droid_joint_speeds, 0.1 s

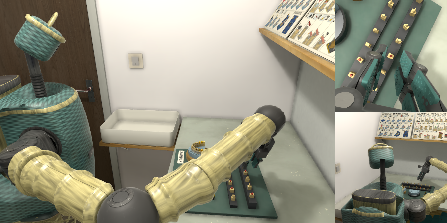R joints 103 43 86 87 -61 -80 -53, 827 -150 119, -4 41 -91, 99 10 0, 25. Torso joints 493. Base. Camera 555 -885 646, -2 91 -40, 100 0 -4

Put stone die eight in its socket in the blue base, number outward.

[-0.11, 0.38, 0.07, 0.29, -0.19, 0.31, 0.48, 0.78, -0.014, 0.000, 0.000, 0.00]
